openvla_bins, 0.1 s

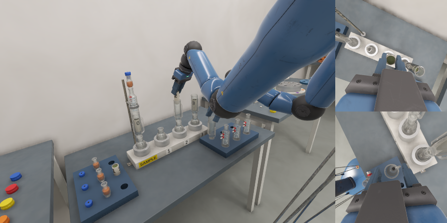R 233 28 845, -40 89 22, -29 -35 89, 61. L 46 -106 835, -28 70 66, 68 -34 65, 27. Camera 533, -9 -92 -39

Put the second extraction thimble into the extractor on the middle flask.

128 130 129 128 128 128 165 128 134 130 128 128 128 70
